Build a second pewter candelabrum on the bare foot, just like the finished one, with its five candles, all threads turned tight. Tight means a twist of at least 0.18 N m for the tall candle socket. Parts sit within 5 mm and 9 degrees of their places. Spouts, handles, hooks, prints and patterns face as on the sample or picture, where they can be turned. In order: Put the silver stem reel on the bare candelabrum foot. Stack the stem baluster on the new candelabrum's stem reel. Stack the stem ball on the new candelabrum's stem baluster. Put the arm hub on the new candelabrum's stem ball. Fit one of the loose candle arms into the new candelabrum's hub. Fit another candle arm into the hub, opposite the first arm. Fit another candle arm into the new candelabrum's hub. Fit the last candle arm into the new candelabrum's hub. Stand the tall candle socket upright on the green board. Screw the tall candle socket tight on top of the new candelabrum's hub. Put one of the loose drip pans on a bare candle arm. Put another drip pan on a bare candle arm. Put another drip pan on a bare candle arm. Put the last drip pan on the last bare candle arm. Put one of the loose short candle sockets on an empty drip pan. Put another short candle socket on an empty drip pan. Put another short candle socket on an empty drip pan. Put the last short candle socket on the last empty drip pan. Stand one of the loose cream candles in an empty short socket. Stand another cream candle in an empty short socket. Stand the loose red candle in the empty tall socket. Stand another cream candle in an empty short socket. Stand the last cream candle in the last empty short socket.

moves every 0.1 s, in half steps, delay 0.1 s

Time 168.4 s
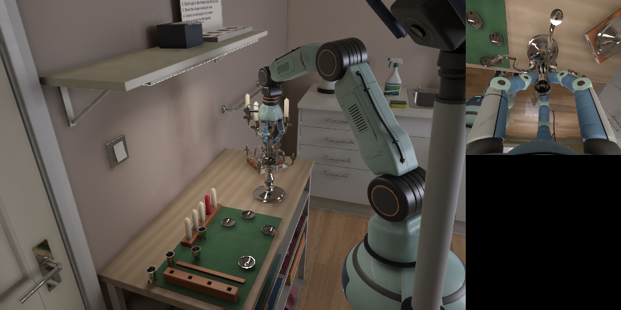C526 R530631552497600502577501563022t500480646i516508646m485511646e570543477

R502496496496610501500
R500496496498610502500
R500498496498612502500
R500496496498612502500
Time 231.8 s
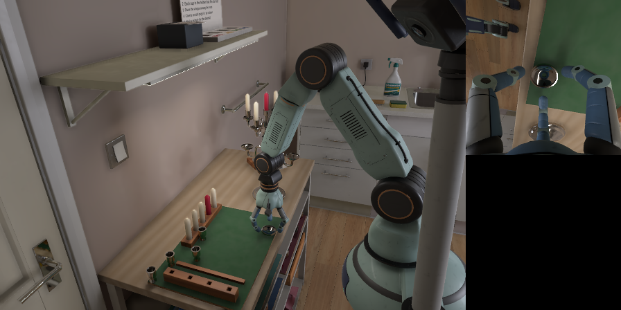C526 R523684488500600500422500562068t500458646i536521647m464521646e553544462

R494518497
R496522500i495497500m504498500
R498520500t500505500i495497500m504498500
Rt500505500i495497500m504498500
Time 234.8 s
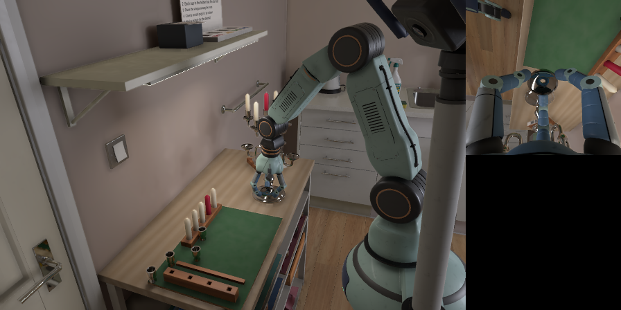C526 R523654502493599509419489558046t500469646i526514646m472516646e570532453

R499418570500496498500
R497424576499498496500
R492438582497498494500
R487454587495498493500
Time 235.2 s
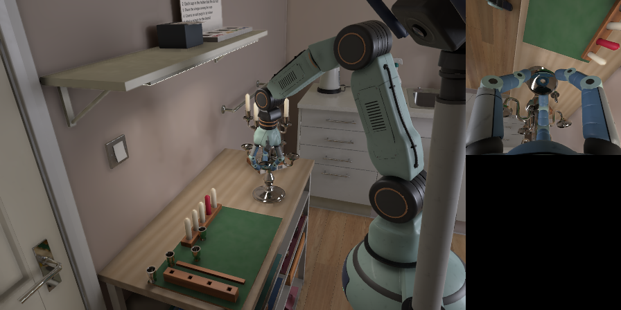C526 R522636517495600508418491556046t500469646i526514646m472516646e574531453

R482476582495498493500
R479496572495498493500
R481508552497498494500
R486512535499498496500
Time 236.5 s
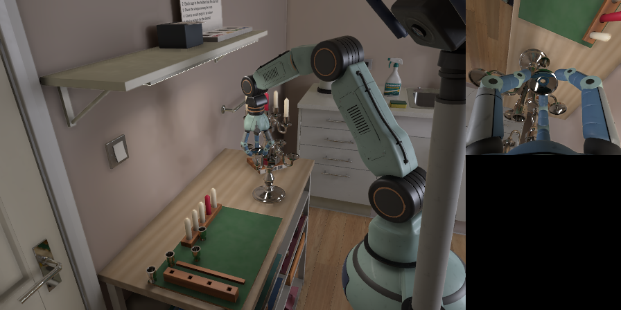C526 R517634536502600503416500555046t500469646i526514646m472516646e565541469

R497502488
R497502490
R497502490
R497502490500500498500
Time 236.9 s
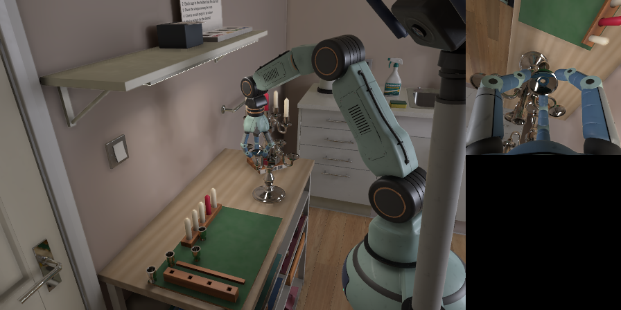C526 R517634534502600503416500555046t500469646i526514646m472516646e565540467

R497504490
R497506490
R499506494
R500508496
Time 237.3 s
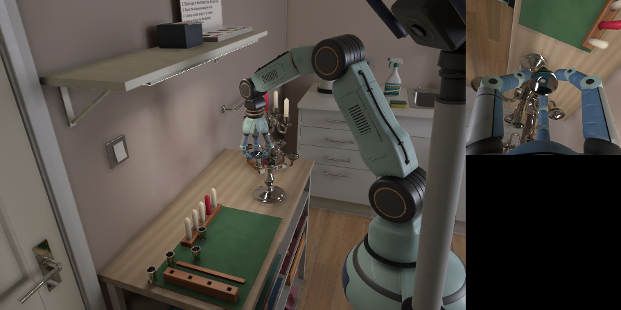C526 R516635531503600503416501555046t500469646i526514646m472516646e564540466

R500510498i486494495m512492496
R498510498
R500510500
R500512500
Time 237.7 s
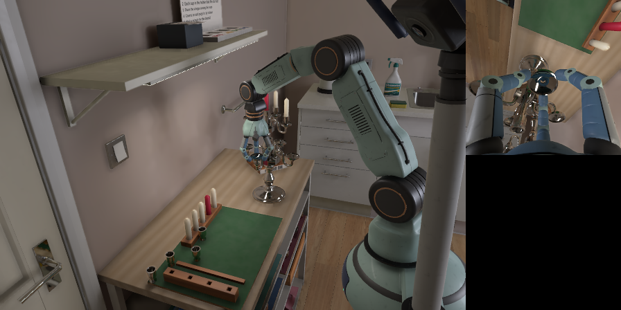C526 R516637531503600503416501555046t500469646i526515646m472516646e564540467

R500512500
R500512500
R500510500
R500510500
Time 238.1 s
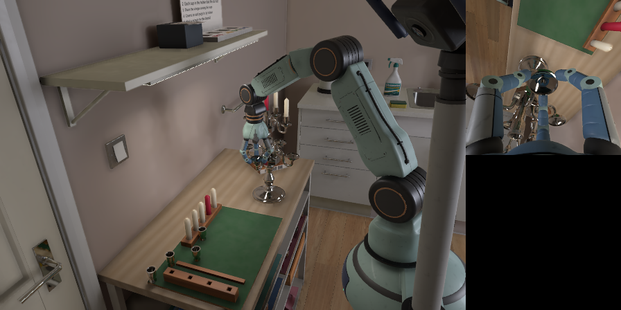C526 R516640531503600503416501555046t500469646i526515646m472516646e564541467

R500510500
R500510500
R500506500
R500498500
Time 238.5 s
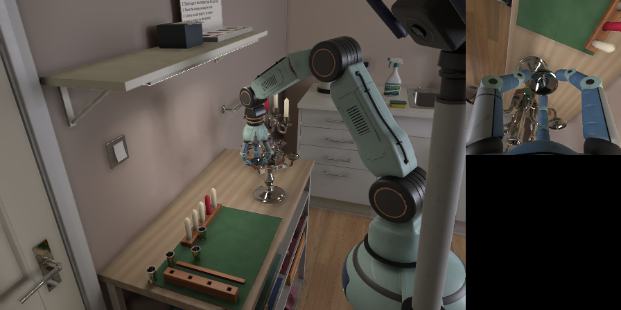C526 R516642531502600503416500555046t500469646i526515646m472516646e563541468

Ri487492496m513493496
hold
hold
hold
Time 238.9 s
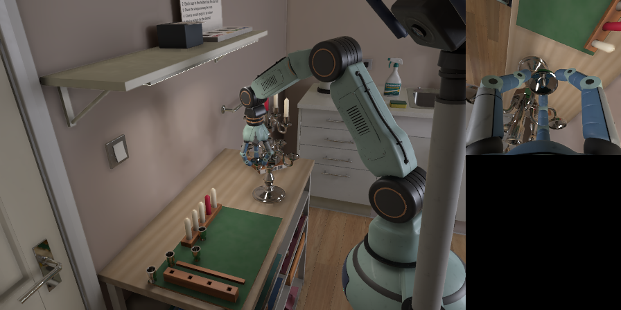C526 R516642531503600503416501555046t500469646i526515647m472516646e563541468

hold
Rt500507498i491495497m509495497
R500498500t500502500i498499500m502499500
Rt500498500i501501500m499501500
Rt500496500i503502500m497502500
Rt500494500i507504500m494503500
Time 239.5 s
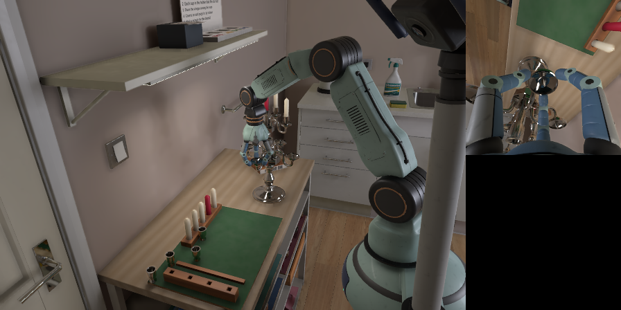C526 R516641531502600503416501555049t500468646i527515647m471517647e563541468

Rt500494500i507504499m494503500
Rt500496500m497501500
R500496500t500504500i495497499m504498500
R500484500t500505500i496498500m504498500
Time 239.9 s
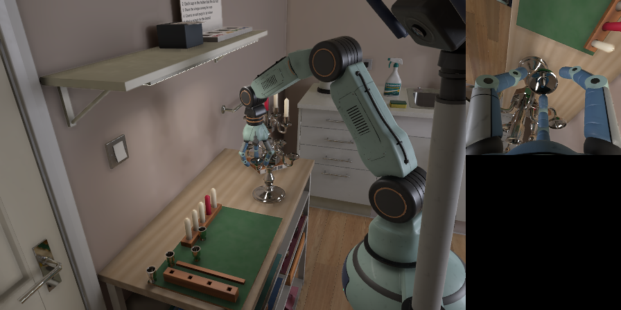C526 R516641531502600503416501555062t500461646i534519647m466520646e563541468

R500470500m504498500
R493466491500500502500t500504500i497498500m504498500
R485472478t500501500m502499500
R471484460498500504500t500506499i492496498m508496498
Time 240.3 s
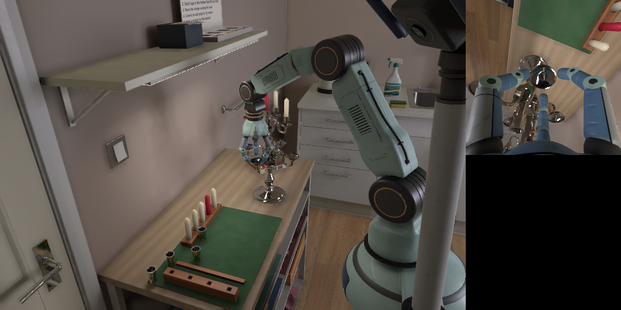C526 R515636530502600503416500555052t500467646i529517646m470517646e564540466

R456498444498500504500t500502499i497499499m503498499
R446512431498500504500t500507498i492496497m509495497
R441522424497500506500t500498501i503501501m498501501
R441530422
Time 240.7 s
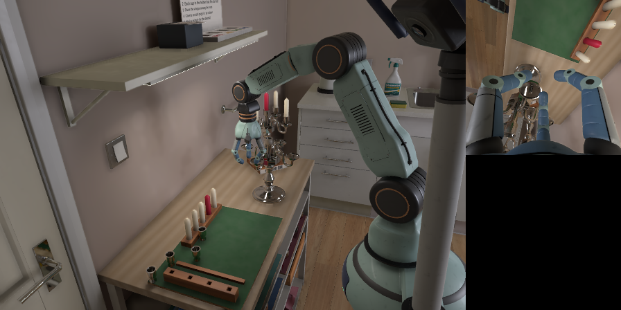C526 R507635519499600502416499555040t500471645i524514645m476514645e563538461

R441534422500500504500
R443538422498500504500
R445540423498500504500
R445544425
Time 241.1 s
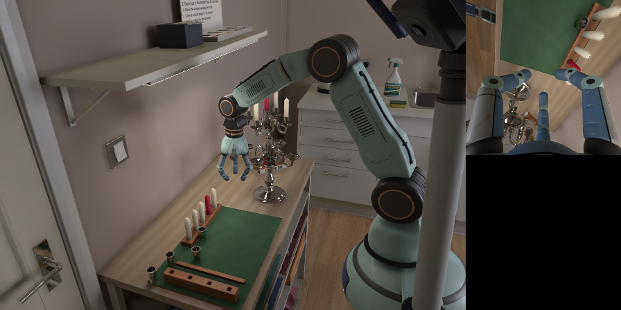C526 R494642502497600501416497555046t500469647i527515646m474515646e558539456

R445546425
R449548427
R449550427
R449554427498500500500
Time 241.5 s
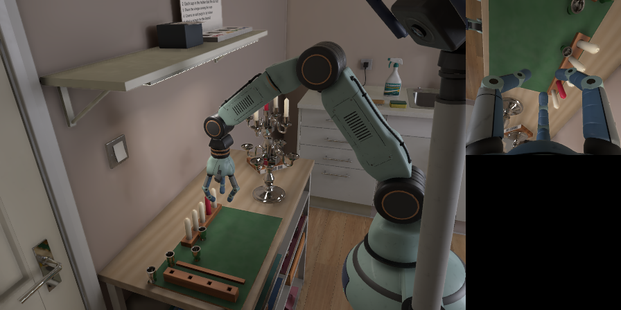C526 R482652485496600500416497555046t500469647i527515646m473516646e550543453

R448556429
R450556431500500498500
R454554434500500498500
R459548443498500498500
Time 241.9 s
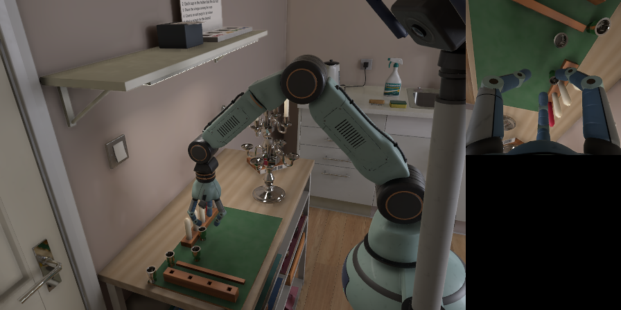C526 R471664470498600500416498555046t500469647i527515646m473516646e539550448

R463542453498500498500
R472532466500500498500
R481522477
R489510489500500500500
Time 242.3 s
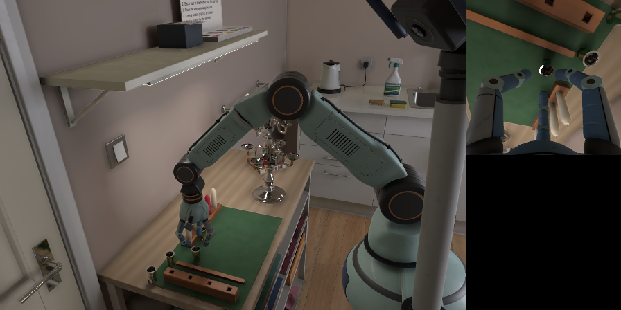C526 R463674459500600500416500555046t500469647i527515646m473516646e530558445

R497504496
R500500500
hold
R500502500t500505500i496498500m504498500
R500518500
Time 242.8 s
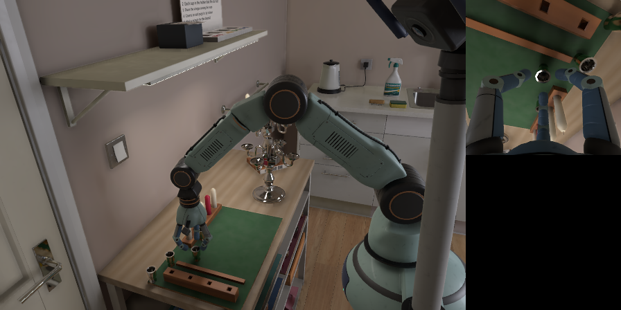C526 R462675457500600500416500555046t500469647i527515646m473516646e529559444

R498532502t500505500
R498536502t500505500i496498500m504498500
R500530500t500505500i496498500m503498500
R502518500t500505500m503498500
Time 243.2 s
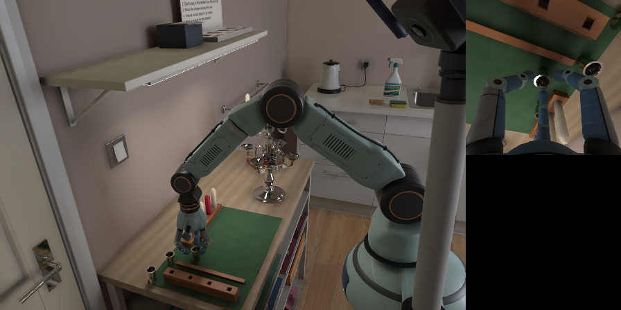C526 R461681457500600500416500555036t500475647i523513646m477513646e527562445

Rt500505500i496498500m504498500
Rt500505500i496498500m504498500
Rt500499500m504498500
Rt500501500i499500500m500499500
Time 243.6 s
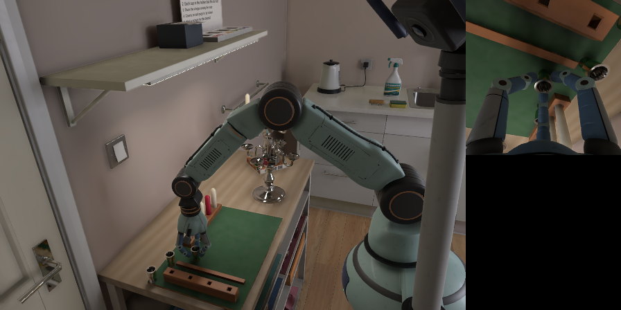C526 R462683457500600500416500555027t500480647i519511646m481511646e526563445

Rt500506497i494497497m506496497
Rt500513495i488493494m512493494
Rt500515493i484491491m516491491
Rt500513494i485491492
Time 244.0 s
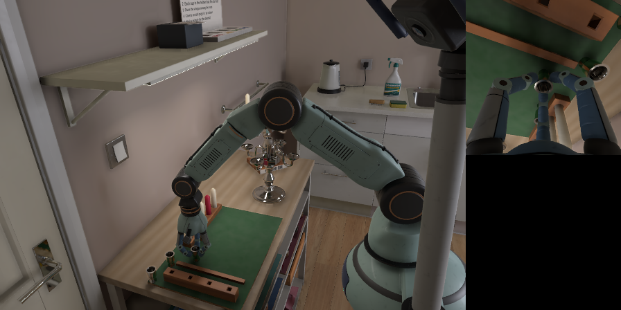C526 R462683457500600500416500555024t500482646i518510646m482511646e526563445

hold
Rt500511495
hold
hold
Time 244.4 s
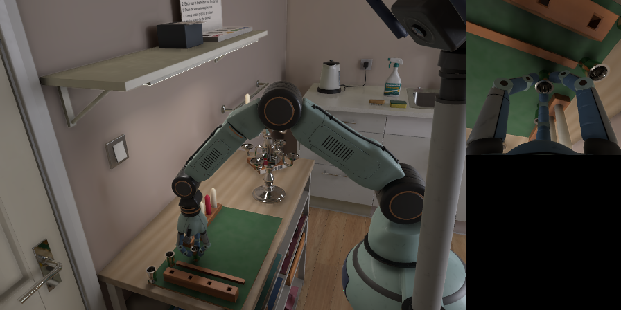C526 R462683457500600500416500555023t500483646i518509646m483511646e526563445

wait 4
R500486500i484493492
R502470502
R510462513
R521460529498500500500
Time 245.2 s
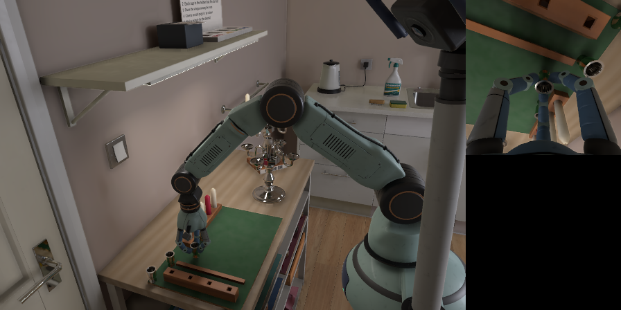C526 R462679458500600500416500555023t500483646i517510646m482511646e527561445

R531452544
R542442555498500500500
R548438564498500500500
R550438569498500500500
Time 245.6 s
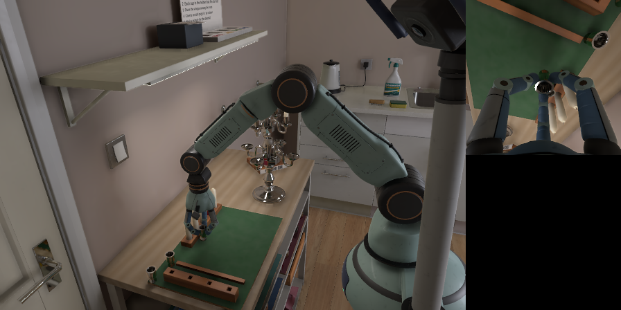C526 R469668468499600499416500555023t500483646i517510646m482511646e535554448

R552438571
R552438571
R554440571
R554440571
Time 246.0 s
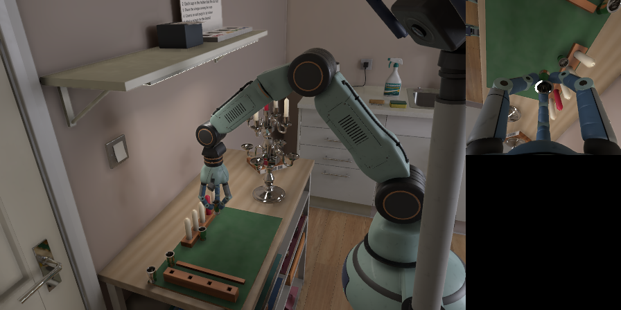C526 R481654484499600498416501555023t500483646i517510646m482511646e546546453

R553442573
R553444573
R553444575
R555446575502500498500
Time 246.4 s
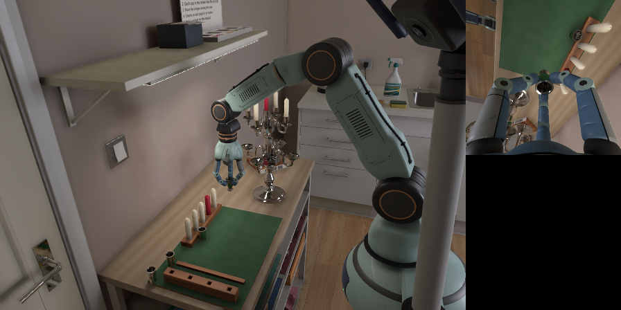C526 R492642500499600498416501555023t500483646i517510646m482511646e555540456

R555450575
R555452577502500496500
R557458578504500497500
R557466578
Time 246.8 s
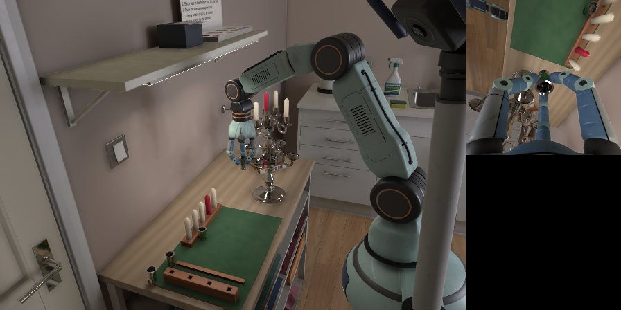C526 R504631516501600499416501555023t500483646i517510646m482511646e562538460

R550478571504500499500
R541492561504500499500
R529502546
R518508532502500498500
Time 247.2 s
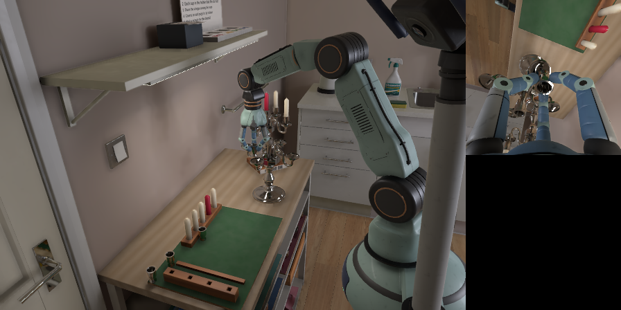C526 R515627531501600502416500555023t500483646i517510646m482511646e566539465

R510508517
Ri484493492m516492492
R500500500502500500500
hold
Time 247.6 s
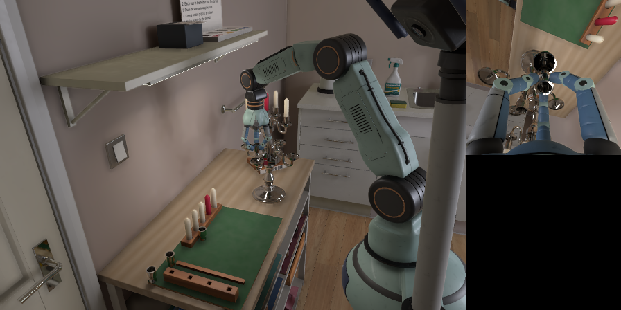C526 R517628534502600502416500555023t500483646i517510646m482511646e566540467

hold
R500500498
R501500494
R499500492
R499502490
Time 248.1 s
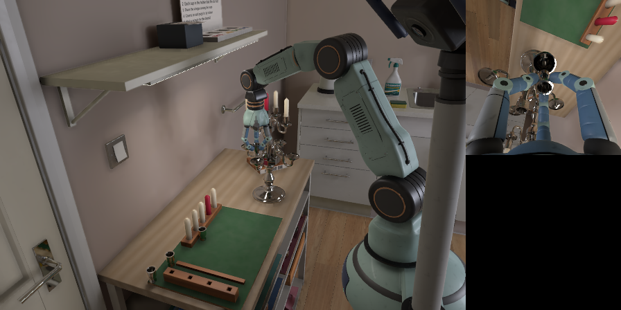C526 R517628534502600503416500555023t500483646i517510646m483511646e566539466

R499502490
R499502490
R501504490
R501506492
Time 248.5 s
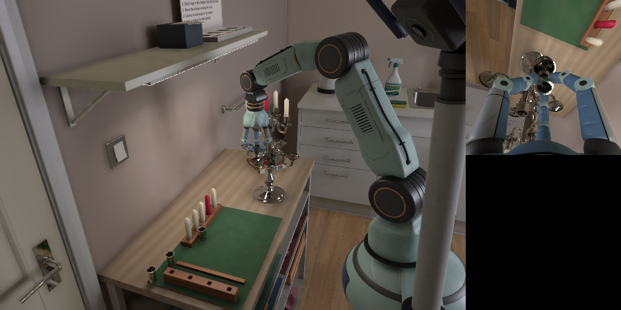C526 R516629532502600503416500555023t500483646i517510646m483511646e566539465

R499506494
R500508496
R500510498
R500510500
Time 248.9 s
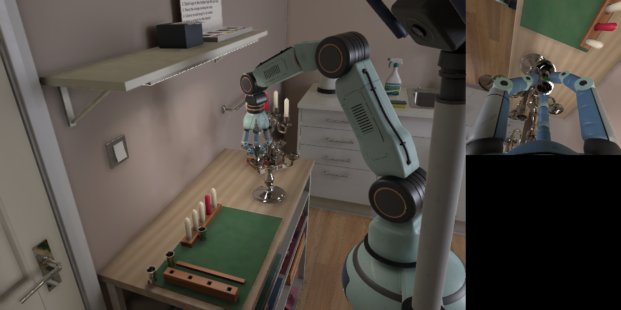C526 R516631530502600503416500555023t500483646i517510646m483511646e566538464

R500510500
R500510500
R500510500
R500510500
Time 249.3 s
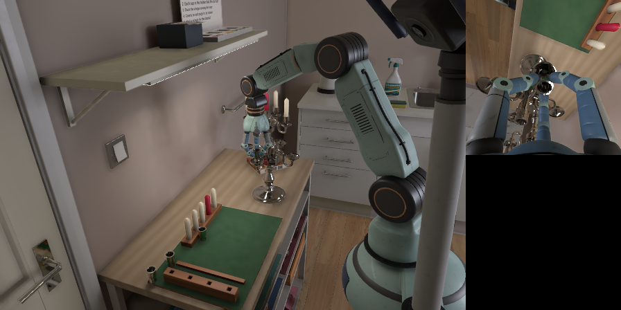C526 R516633530502600503416500555023t500483646i517510646m483511646e566539465

R500510500
R500510500
R500510500
hold
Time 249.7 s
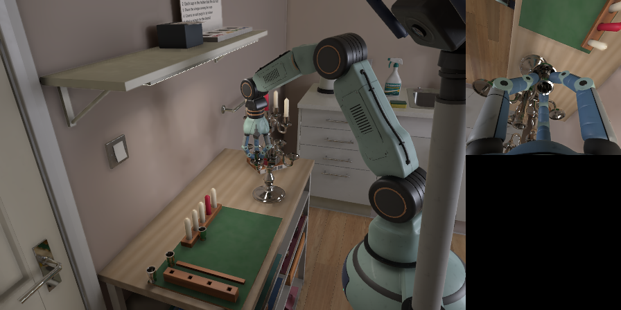C526 R516635530502600503416500555023t500483646i517510646m483511646e565539466

R500498500
hold
hold
hold
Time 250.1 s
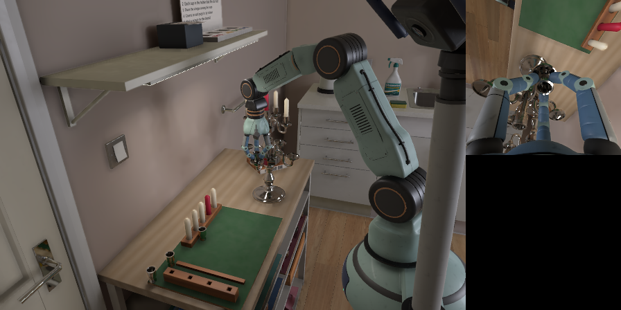C526 R516635530502600503416500555023t500483646i517510646m483511646e565539466

R500500500
hold
Rt500508496i487495494m512493494
Rt500503499i496498498m504498498
R500498500t500499500i501500500m499501500
Rt500497500i503501500m498502500
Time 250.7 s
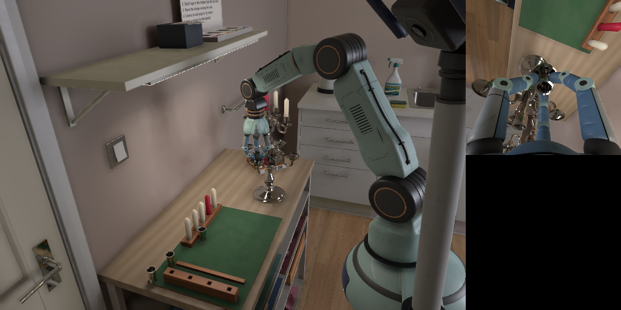C526 R516635530502600503416500555024t500482646i518510646m482511646e565539466

Rt500495500i504502500m496502500
Rt500491500i506504500m494503500
Rm496502500
Ri502502500m498501500
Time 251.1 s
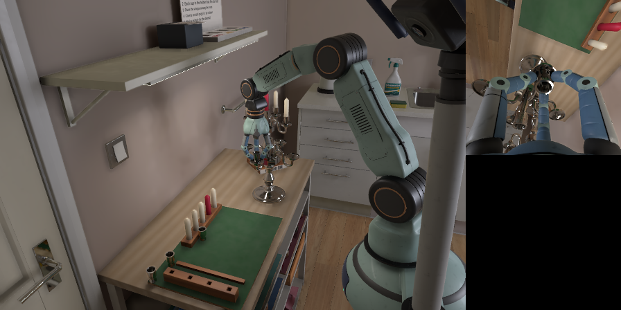C526 R516635530502600503416500555034t500477646i522512646m478513646e565539466

R502496500t500496500i503502500m497501500
R500482500t500497500
R500468500
R498458498
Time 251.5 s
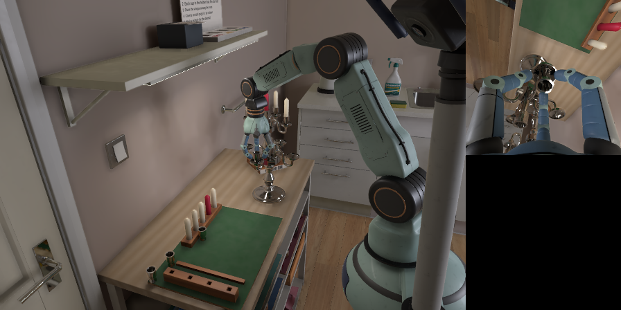C526 R516633530502600503416500555044t500470646i526515646m475515646e566539465

R493458493500500502500
R480472479
R466490464
R452508448500500502500
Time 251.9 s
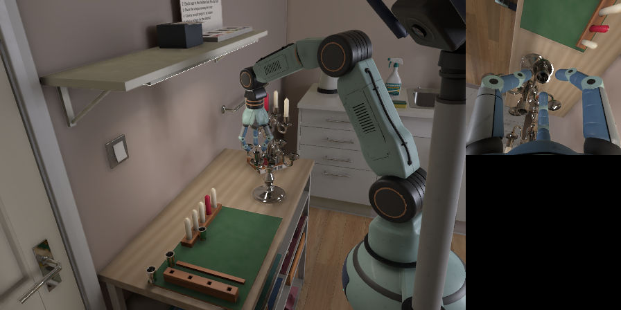C526 R515625528501600503416499555046t500469646i527516646m474515646e567537462

R441520436498500504500
R438530428
R435536425498500504500
R435538425
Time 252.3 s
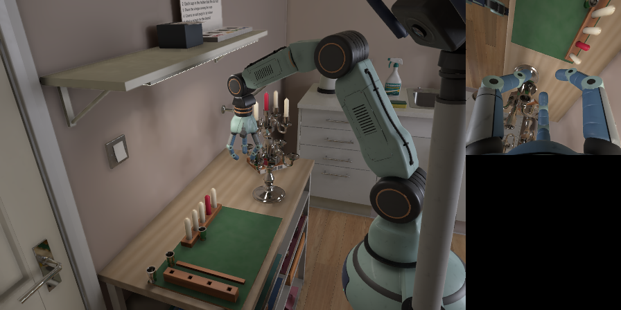C526 R503629515499600502416498555046t500469646i527516646m474515646e563537458

R435540425498500502500
R434540427498500502500
R436542428
R436544428498500502500
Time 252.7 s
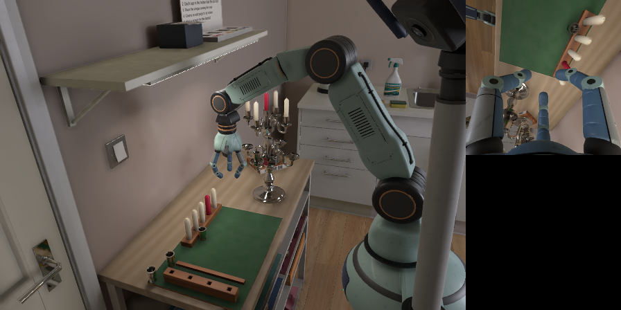C526 R489638499498600501416498555046t500469646i527516646m474515646e556539455

R436544428
R436544428
R436544428
R436546430
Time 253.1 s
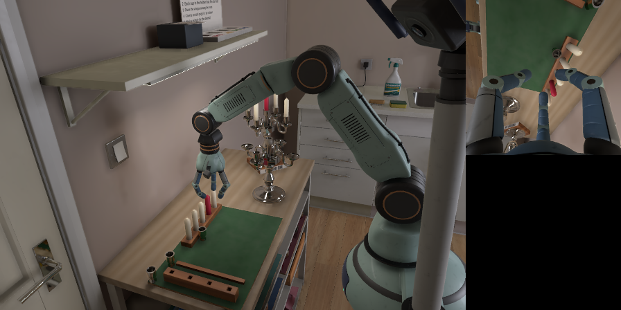C526 R475647483498600500416498555046t500469646i527516646m474515646e546545452

R434546429
R434548431
R436550434498500500500
R435552436
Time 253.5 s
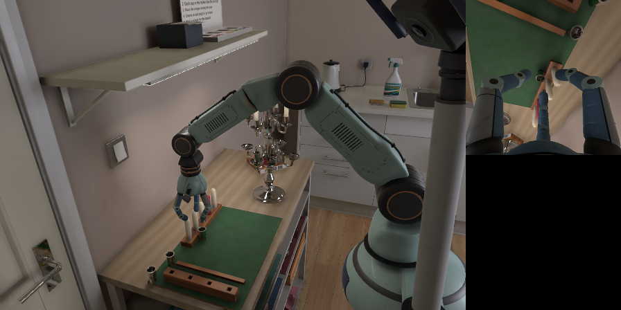C526 R461657467498600500416498555046t500469646i527516646m474515646e535553447

R437552442500500500500
R443550455
R452546468500500500500
R464538483500500498500
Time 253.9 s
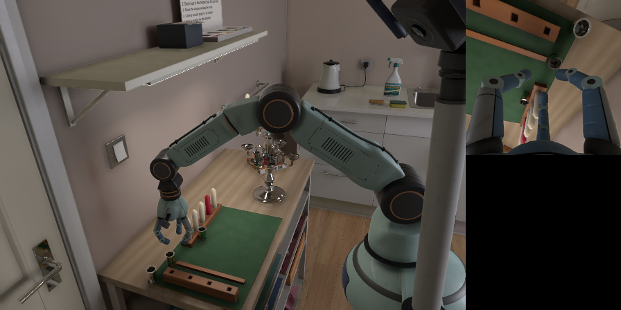C526 R447669455499600500417499555046t500469646i527516646m474515646e524565442

R474530495
R488516499
hold
hold
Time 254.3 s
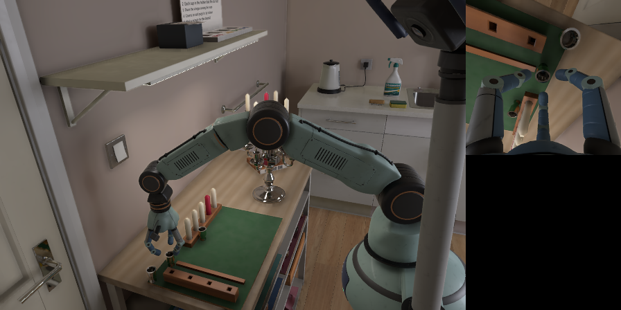C526 R441675452500600500417500555046t500469646i527516646m474515646e518574441

R500500500
R500504502t500504500i497498500m503498500
R500518500
R500534500t500504500m503498500
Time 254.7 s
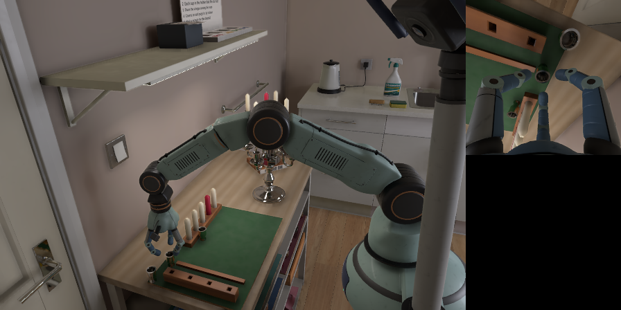C526 R442675452500600500417500555045t500470646i526515646m474515646e518574441

R500536500t500504500i497498500m503498500
R500528500t500504500i497498500m503498500
R500516500t500504500i497498500m503498500
Rt500504500i497498500m503498500
